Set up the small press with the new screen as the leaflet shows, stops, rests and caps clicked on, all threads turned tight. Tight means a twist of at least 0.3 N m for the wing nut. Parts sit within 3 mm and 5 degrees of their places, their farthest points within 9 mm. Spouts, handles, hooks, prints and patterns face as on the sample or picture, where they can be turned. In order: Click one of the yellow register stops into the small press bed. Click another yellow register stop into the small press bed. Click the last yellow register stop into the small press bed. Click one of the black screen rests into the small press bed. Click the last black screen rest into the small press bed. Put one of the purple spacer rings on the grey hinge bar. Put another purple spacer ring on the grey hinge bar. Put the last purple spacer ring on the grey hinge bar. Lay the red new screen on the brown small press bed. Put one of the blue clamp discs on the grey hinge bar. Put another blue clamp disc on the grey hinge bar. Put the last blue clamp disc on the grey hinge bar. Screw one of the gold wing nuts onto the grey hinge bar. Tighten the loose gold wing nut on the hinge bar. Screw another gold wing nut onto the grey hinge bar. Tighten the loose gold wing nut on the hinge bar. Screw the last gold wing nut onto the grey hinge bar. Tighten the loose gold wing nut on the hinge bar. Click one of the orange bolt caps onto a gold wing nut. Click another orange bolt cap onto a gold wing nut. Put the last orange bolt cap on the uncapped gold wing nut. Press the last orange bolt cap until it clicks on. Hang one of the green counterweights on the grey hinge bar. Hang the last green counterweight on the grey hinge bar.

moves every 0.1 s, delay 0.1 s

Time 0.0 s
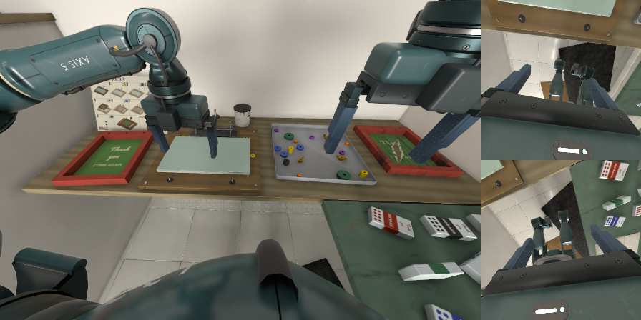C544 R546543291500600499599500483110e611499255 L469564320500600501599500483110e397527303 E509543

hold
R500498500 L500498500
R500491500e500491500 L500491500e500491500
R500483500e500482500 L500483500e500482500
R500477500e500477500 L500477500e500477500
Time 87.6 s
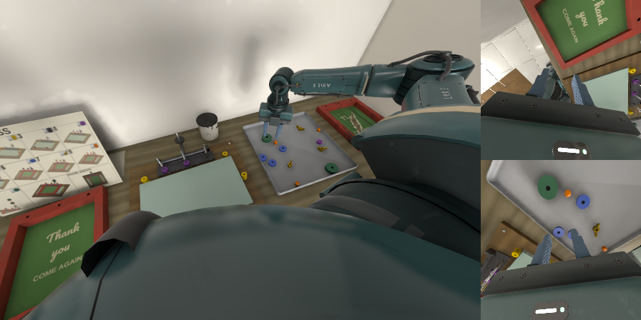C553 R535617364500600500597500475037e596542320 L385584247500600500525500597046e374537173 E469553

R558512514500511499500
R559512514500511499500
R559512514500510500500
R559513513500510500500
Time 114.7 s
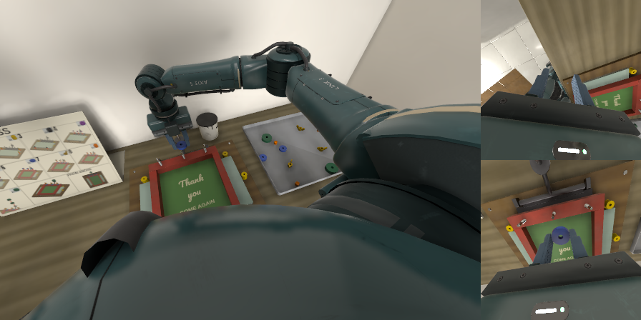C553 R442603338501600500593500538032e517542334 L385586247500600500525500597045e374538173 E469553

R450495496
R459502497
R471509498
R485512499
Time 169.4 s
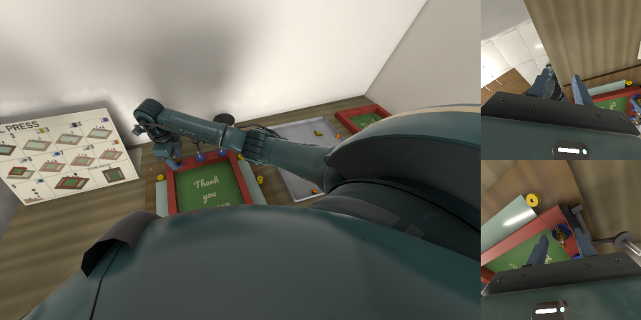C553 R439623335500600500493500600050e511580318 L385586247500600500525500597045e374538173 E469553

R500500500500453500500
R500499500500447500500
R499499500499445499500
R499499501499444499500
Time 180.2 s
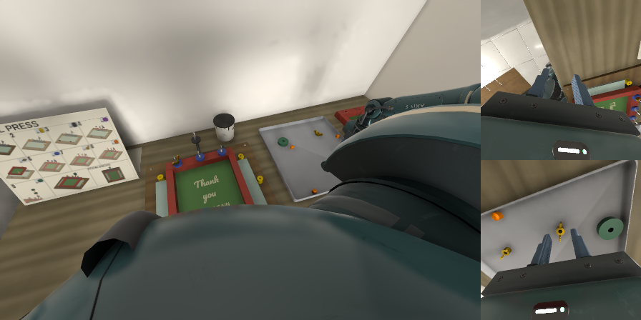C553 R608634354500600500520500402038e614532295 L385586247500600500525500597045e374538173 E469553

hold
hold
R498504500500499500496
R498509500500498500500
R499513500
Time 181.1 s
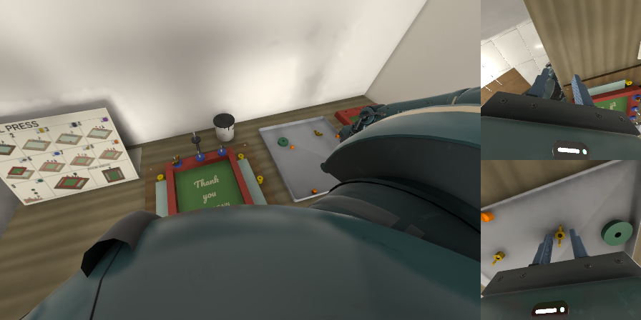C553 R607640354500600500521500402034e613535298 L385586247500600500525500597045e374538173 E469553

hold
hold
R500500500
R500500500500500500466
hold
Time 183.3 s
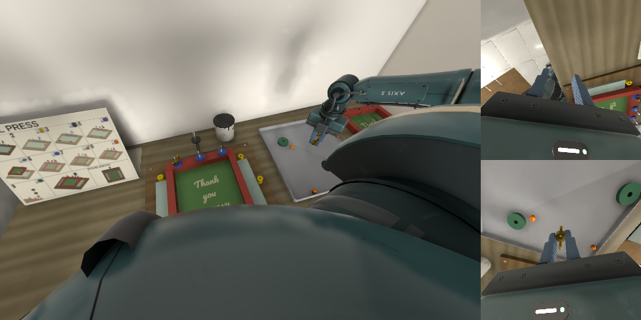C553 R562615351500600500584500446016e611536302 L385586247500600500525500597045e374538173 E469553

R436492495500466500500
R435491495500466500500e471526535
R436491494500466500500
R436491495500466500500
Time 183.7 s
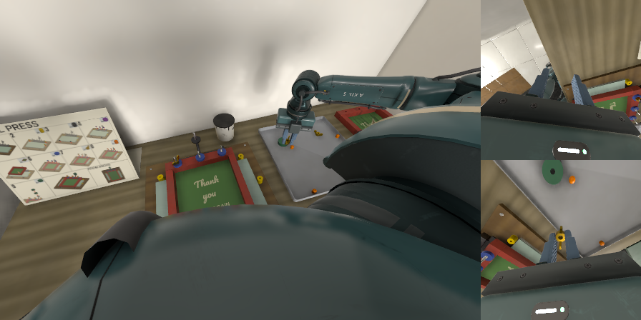C553 R534611349500600500600500495016e599547316 L385586247500600500525500597045e374538173 E469553

R436492494499467500500
R436491495500467500500
R436492495500468500500
R436492494500469500500
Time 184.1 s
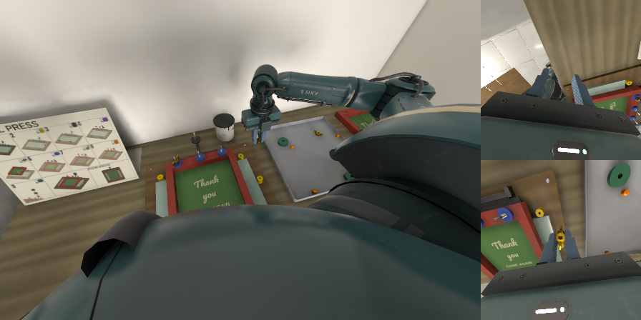C553 R507607346500600500590500544016e577556330 L385586247500600500525500597045e374538173 E469553

R436491494500470500500
R437491494500471501500
R438492495500474501500
R442493495500477500500
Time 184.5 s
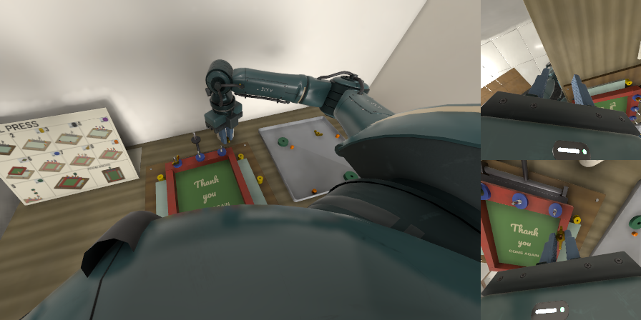C553 R480604344500600500562500578016e551557337 L385586247500600500525500597045e374538173 E469553

R450498495500481500500
R461502496500486501500
R475507498500492501500
R487509499
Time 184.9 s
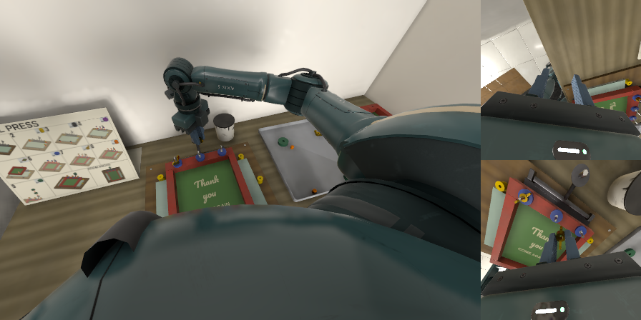C553 R460603342500600500541500591016e534556337 L385586247500600500525500597045e374538173 E469553

R495507500
hold
hold
hold
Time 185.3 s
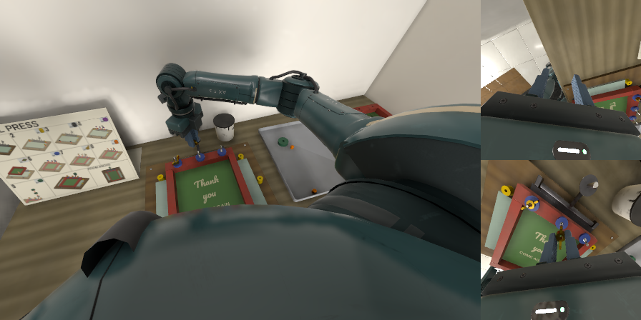C553 R458606342500600500540500592016e533557336 L385586247500600500525500597045e374538173 E469553

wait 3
R502510500
R504520499
R504525499
R502523500
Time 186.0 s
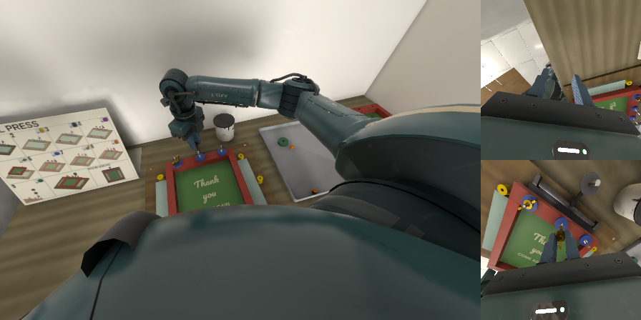C553 R459610342500600500540500592016e534559336 L385586247500600500525500597045e374538173 E469553

R501521500
R500519499
R500517500
R500514501501500500500
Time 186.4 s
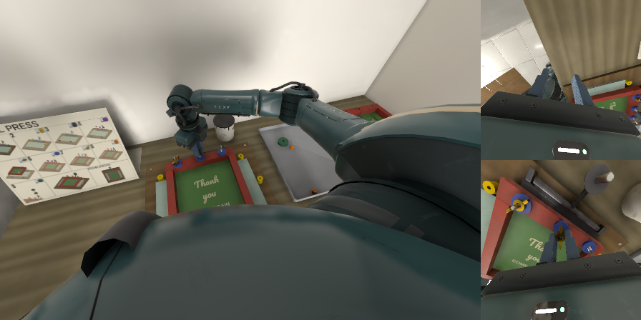C553 R459620342500600500540500592016e534563335 L385586247500600500525500597045e374538173 E469553

R501509500
hold
hold
R500503500500516500500
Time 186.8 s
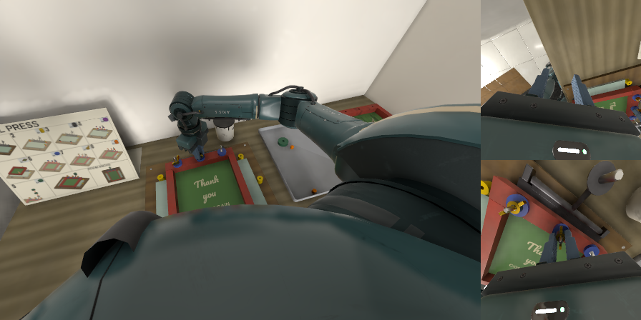C553 R459623342500600500540500592016e534564335 L385586247500600500525500597045e374538173 E469553

R500503500500533500500
R500503500500546500500
R500503500500553500500
R500503500500556500500
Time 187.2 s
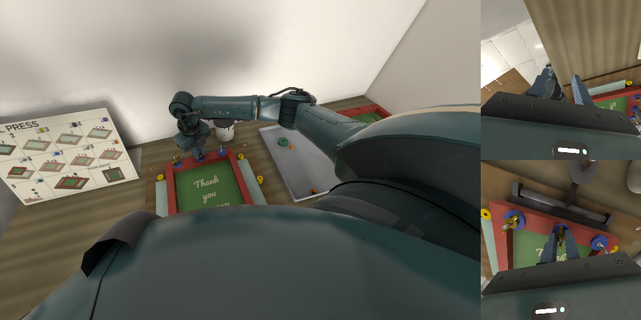C553 R459623342500600500580500561016e534566334 L385586247500600500525500597045e374538173 E469553

R500503500500556501500e500512495
R500503500501557501500
R500503500501557500500
R500503500500557500500
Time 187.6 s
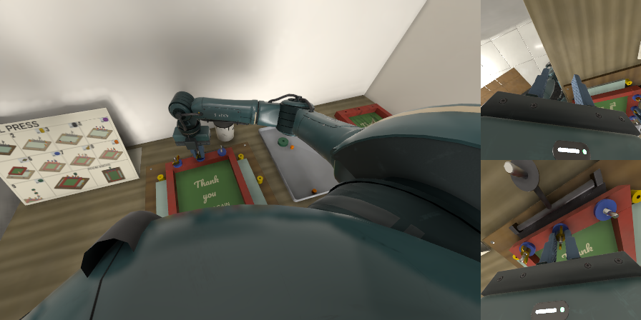C553 R459623342500600500598500482016e533570332 L385586247500600500525500597045e374538173 E469553

R500503500500557501500
R500503500500557501500e499514493
R500503500500557501500
R500503500500557500500
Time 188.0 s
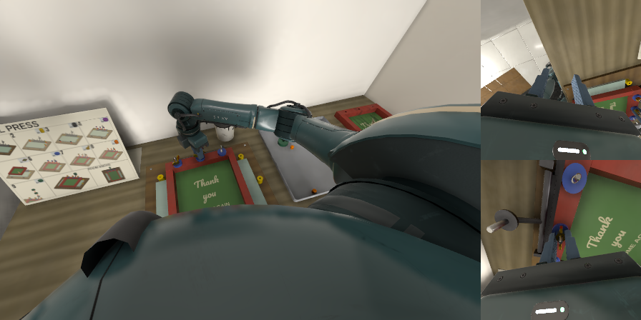C553 R458623342500600500553500415016e532575329 L385586247500600500525500597045e374538173 E469553

R501503500500556500500
R501503500500556501500
R501503500501557500500e497515490
R501503500501557500500e498511492
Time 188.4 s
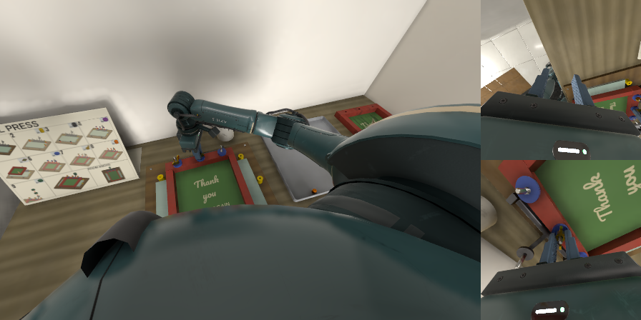C553 R458623342500600500474500403016e531579326 L385586247500600500525500597045e374538173 E469553

R501503499500557500500e500505496
R501503499500557500500e501502499
R501503499500557500500e501503498
R501503499501557500500e502500500
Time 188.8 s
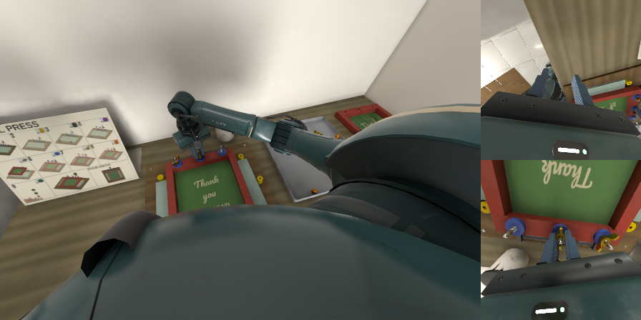C553 R458623343500600500411500454016e531580326 L385586247500600500525500597045e374538173 E469553

R501503499501557500500
R501503499500556501500e501501500
R501503499500556501500e502501500
R501503499500557500500e502500500
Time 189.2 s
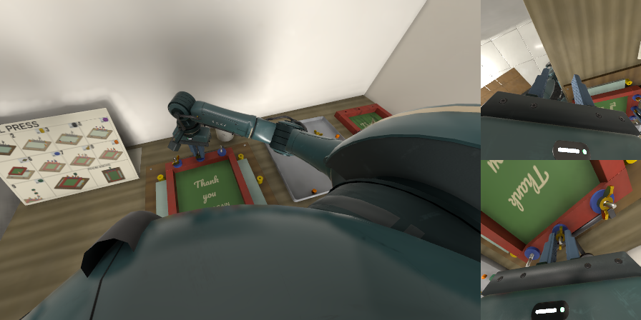C553 R459623343500600500406500535016e531581326 L385586247500600500525500597045e374538173 E469553

R501503499500557500500
R501503499500557501500
R501503499500556501500
R501503499500552500500
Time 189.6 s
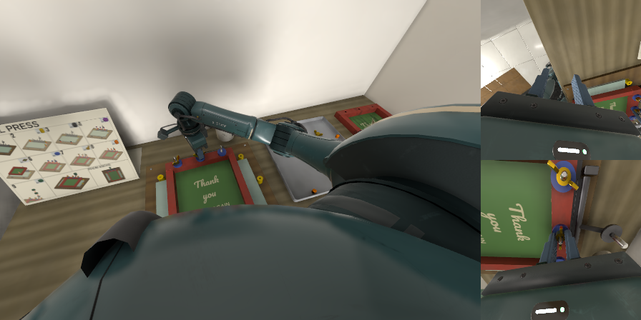C553 R459623343500600500453500588016e531582324 L385586247500600500525500597045e374538173 E469553

R501503499500545500500e494514487
R501503499500528500500
hold
hold
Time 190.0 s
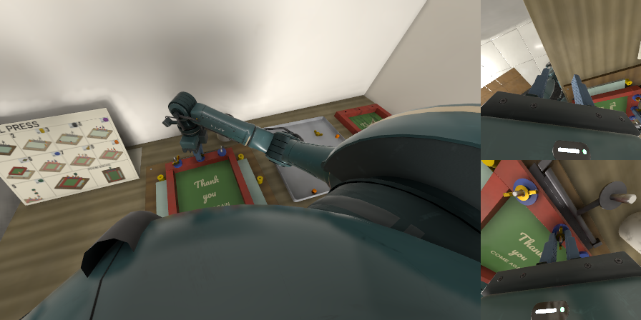C553 R459623342500600500514500599016e528587320 L385586247500600500525500597045e374538173 E469553

hold
R501503499500501500535
hold
R501503499500500500500
hold
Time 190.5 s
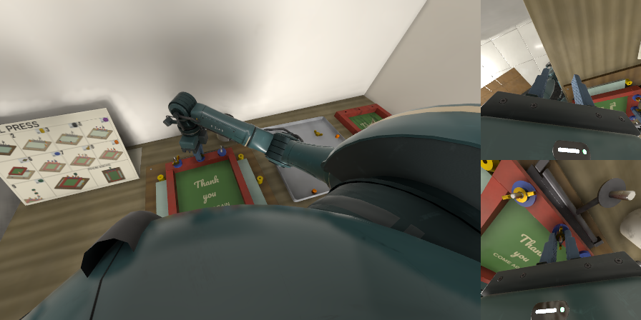C553 R459623342500600500515500599016e528587320 L385586247500600500525500597045e374538173 E469553

hold
hold
hold
hold
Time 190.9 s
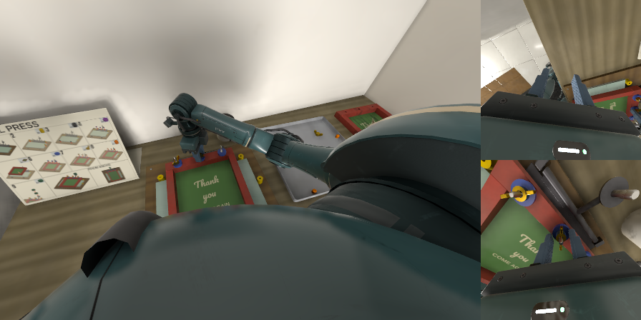C553 R459624342500600500514500599035e528588320 L385586247500600500525500597045e374538173 E469553

hold
hold
R500500500500491500500
R500499501500476500500
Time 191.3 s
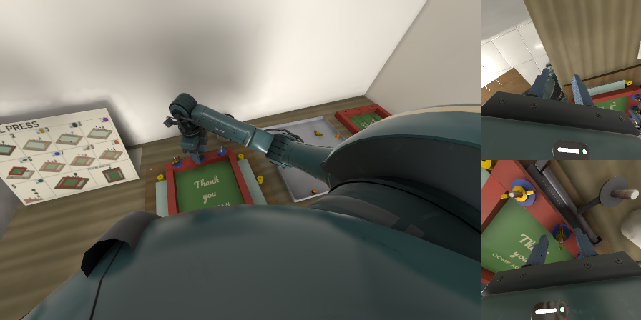C553 R459624342500600500513500599051e529588320 L385586247500600500525500597045e374538173 E469553

R500498501500461500500
R499498501500450500500
R499499501500445500500e506481516
R499500501500443499500
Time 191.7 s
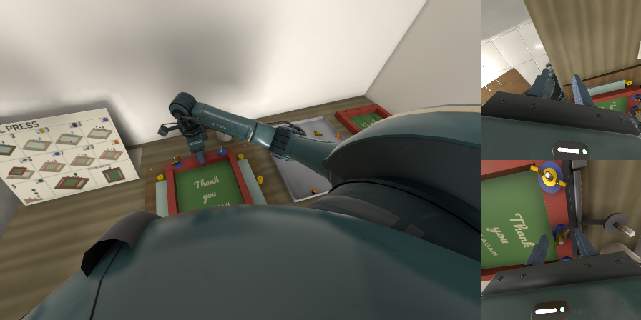C553 R459623342500600500444500583051e531581325 L385586247500600500525500597045e374538173 E469553

R500500501499443499500
R499500500499443500500
R499500500500443500500
R499500500500444500500
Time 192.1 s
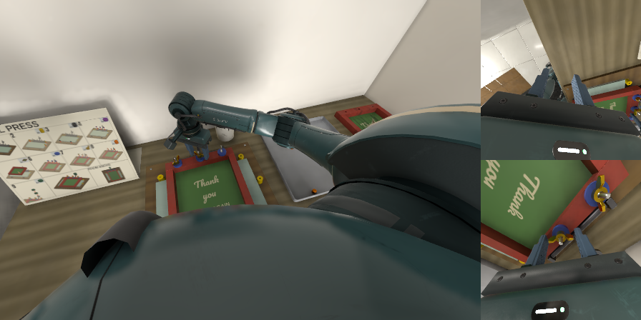C553 R459623342500600500401500513051e533575329 L385586247500600500525500597045e374538173 E469553

R499499500499444500500
R500500500500443499500
R500500500500443499500
R499500499500443500500
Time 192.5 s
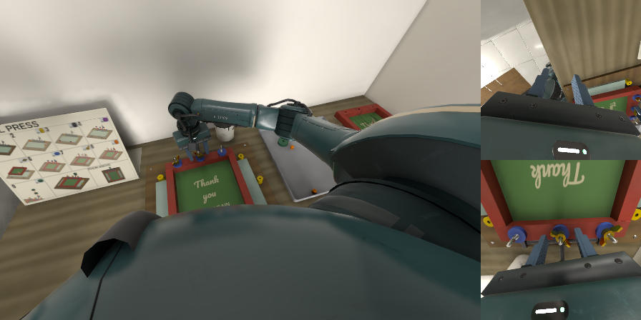C553 R459623342500600500418501443051e533572331 L385586247500600500525500597045e374538173 E469553

R499500499499443500500
R500500499499443499500
R500499500500443500500
R500500500500443500500
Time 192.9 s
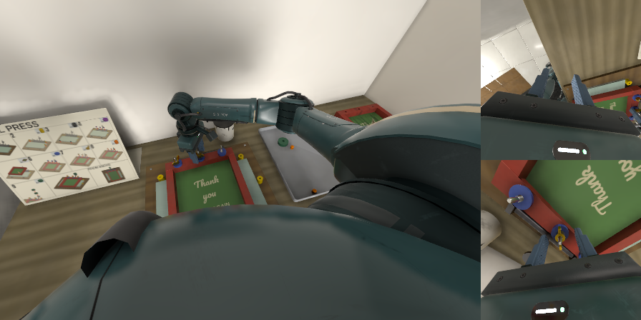C553 R459623342500600500498500400051e533566333 L385586247500600500525500597045e374538173 E469553

R500500500500443500500
R501500499500443499500
R501499499500443499500
R501500500499443499500e501496501
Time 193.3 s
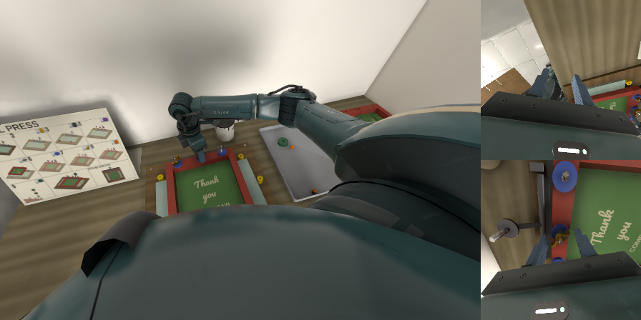C553 R459623342500600501566500425051e534564334 L385586247500600500525500597045e374538173 E469553

R501500500499443499500
R500500500500444500500
R500500500500444500500
R501500500500443499500
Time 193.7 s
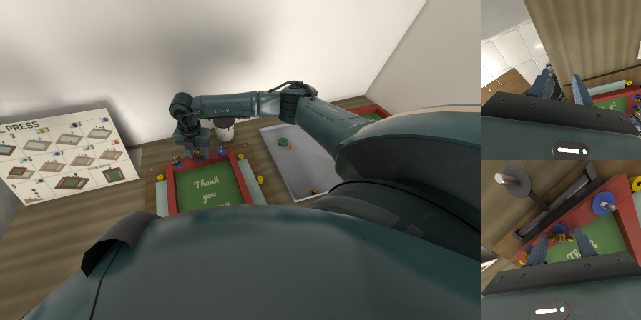C553 R459623342500600500600500499051e534561335 L385586247500600500525500597045e374538173 E469553

R500500501500443499500
R500500501499443499500
R501500500499445499500
R500499501500450500500
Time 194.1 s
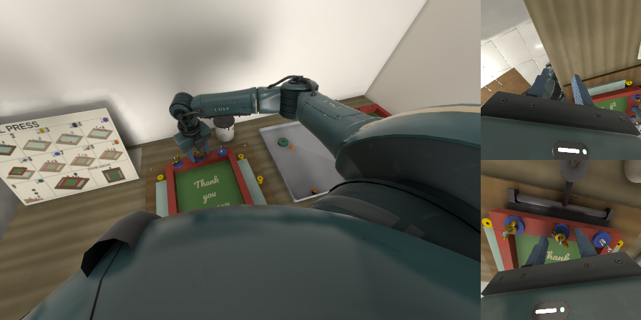C553 R459623342500600500560500580051e534558336 L385586247500600500525500597045e374538173 E469553

R500500500500463500500
R500500500500482500500
hold
hold
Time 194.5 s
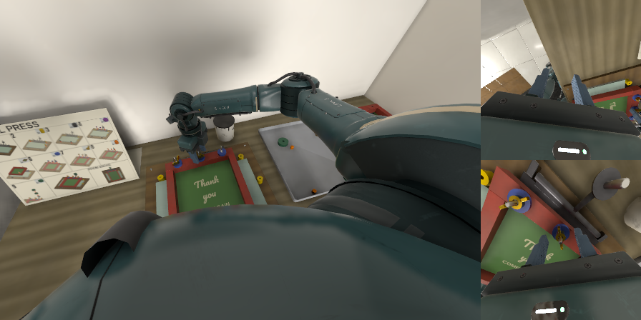C553 R459623342500600500529500596051e534557337 L385586247500600500525500597045e374538173 E469553

R500500500500501500460
R500500500500500500460
R500500500500500500460
R500500500500500500464
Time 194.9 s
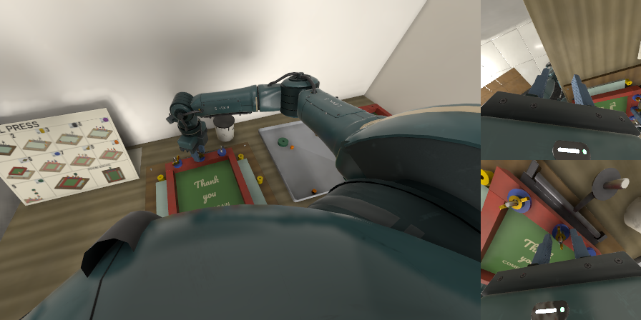C553 R459623342500600500530500596027e534557337 L385586247500600500525500597045e374538173 E469553

hold
hold
R500500500500503500500
R500500500500516500500
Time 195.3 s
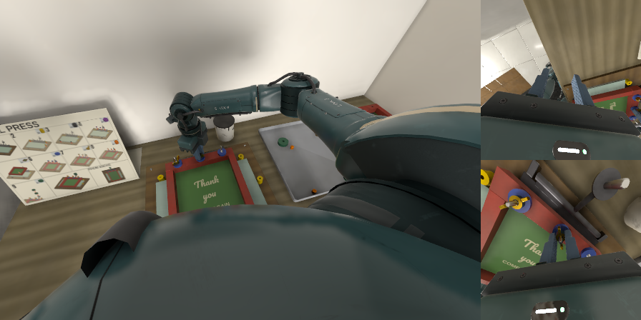C553 R459623342500600500531500595016e534557337 L385586247500600500525500597045e374538173 E469553

R500500500500532500500
R500500500500545500500
R500500500500552500500
R500500500500555501500
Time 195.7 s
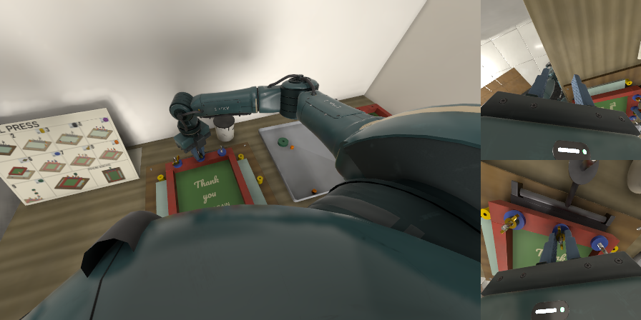C553 R459623342500600500580500560016e534558336 L385586247500600500525500597045e374538173 E469553

R500500500501556501500
R500500500501556500500
R500500500500556501500
R500500500500557501500e501510497
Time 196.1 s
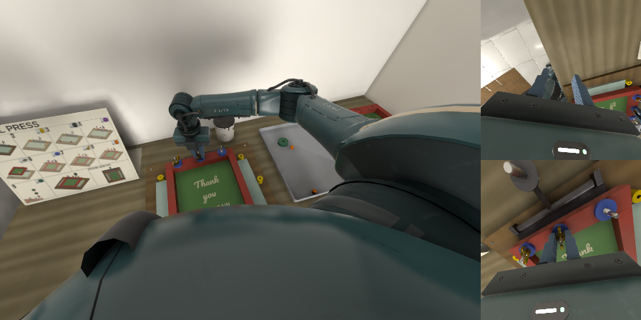C553 R459623342500600500598500482016e534561335 L385586247500600500525500597045e374538173 E469553

R500500500500556500500
R500500500500556500500
R500501500501556501500
R500501500501556501500
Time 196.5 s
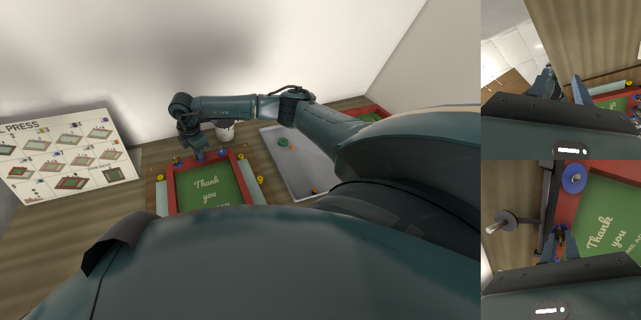C553 R459623342500600500553500415016e534565334 L385586247500600500525500597045e374538173 E469553

R500501500500556500500
R500501500500556500500
R500501500501556501500
R500501500501556501500
